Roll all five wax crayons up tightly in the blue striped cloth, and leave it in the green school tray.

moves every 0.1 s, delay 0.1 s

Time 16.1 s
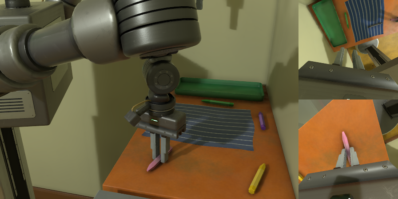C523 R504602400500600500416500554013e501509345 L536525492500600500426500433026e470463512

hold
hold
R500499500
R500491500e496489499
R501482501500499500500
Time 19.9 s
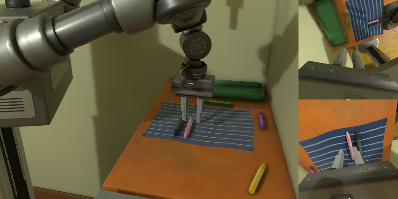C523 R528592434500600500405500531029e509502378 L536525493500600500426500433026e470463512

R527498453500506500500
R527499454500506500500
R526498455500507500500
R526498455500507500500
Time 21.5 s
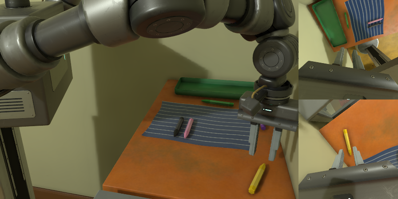C523 R558588381500600500416500554029e504504355 L536525492500600500426500433026e470463512

R500509500
R499519499500501500500
R499528499
R500529499
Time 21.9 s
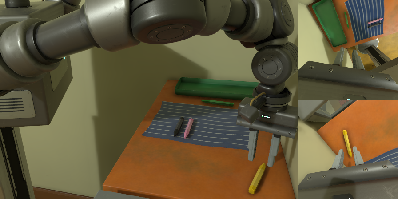C523 R557593381500600500416500555029e504506354 L536525493500600500426500433026e470463512

R499525500
R499516500
R499508500
hold
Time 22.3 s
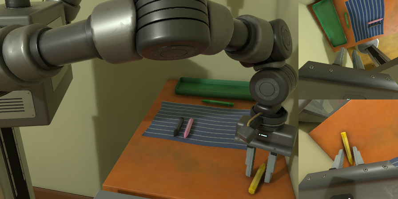C523 R557602381500600500416500555029e506512353 L536525492500600500426500433026e470463512

hold
R500500500500500500481
hold
hold
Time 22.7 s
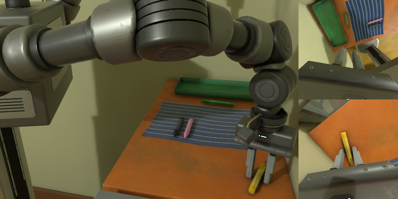C523 R557602381500600500416500555013e506512353 L536525492500600500426500433026e470463512

hold
hold
R500500500500500500496
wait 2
R500498500
R500490500
R499480503e496485502
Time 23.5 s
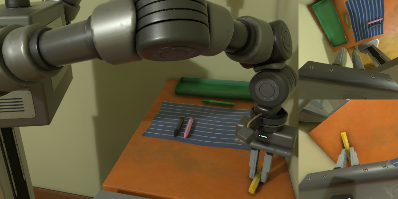C523 R557602381500600500416500555013e506512353 L536525492500600500426500433026e470463512

R495472514500498500500e496480507
R491470528500496500500e497479512
R487481542500495500500e501486518
R485494550500495500500
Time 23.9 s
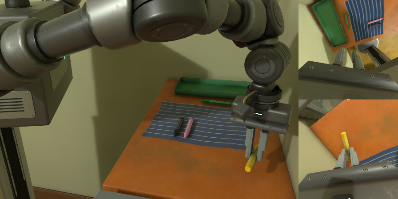C523 R554591391500600500414500551013e505504358 L536525492500600500426500433026e470463512

R484502553500494500500
R483503554500493500500
R483503554500493500500
R483502554501494500500
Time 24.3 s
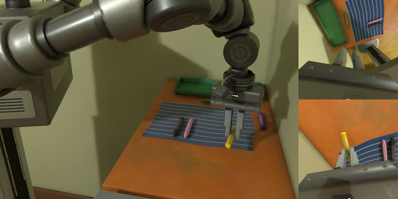C523 R548592411500600499410501544013e507504366 L536525492500600500426500433026e470463512

R483502553501494500500
R483503553500494501500
R483503553500494501500
R484502551500494500500
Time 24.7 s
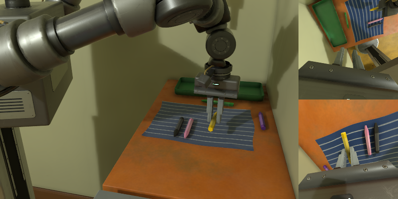C523 R541593435500600500406500535013e511505385 L536525492500600500426500433026e470463512

R487502541500495499500
R491501528501497500500
R495501514501498500500
hold
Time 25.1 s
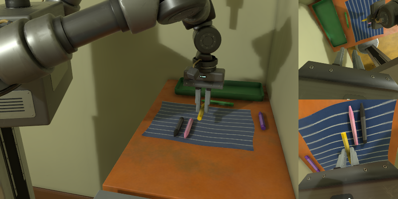C523 R537593449500600500405500530013e511506396 L536525493500600500426500433026e470463512

R500500500
hold
hold
R500505501e500500502
R501510501
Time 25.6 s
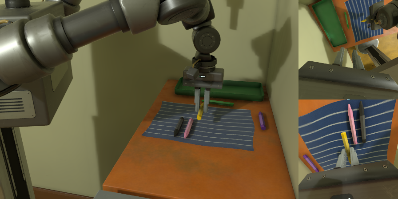C523 R537594449500600500404500529013e511506396 L536525493500600500426500433026e470463512

R501514501
R501516502
R501515502
R500512502500500500510
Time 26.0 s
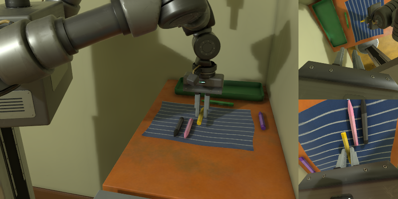C523 R537600449500600500404500529013e512509397 L536525493500600500426500433026e470463512

R500507501500500500507
hold
hold
hold
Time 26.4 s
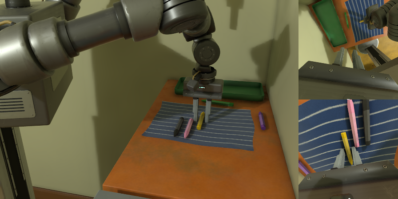C523 R537602450500600500404500529020e512511398 L536525493500600500426500433026e470463512

hold
R500498500
R500490500
R501481499500500500509
R510471499499500498500
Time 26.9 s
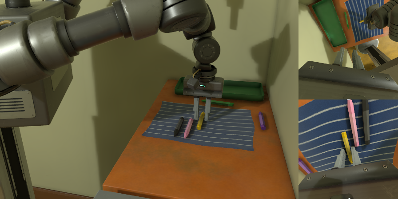C523 R537600450500600500404500529020e512510398 L536525493500600500426500433026e470463512

R522467500499499496500
R536476500498499493500
R547489500497499491500
R553497500497498490500
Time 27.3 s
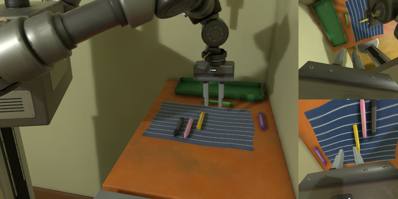C523 R551589449509600497405509528029e509503403 L536525492500600500426500433026e470463512

R553498499497498490500
R551498499498498490500
R547498499498498491500
R536498500498499493500
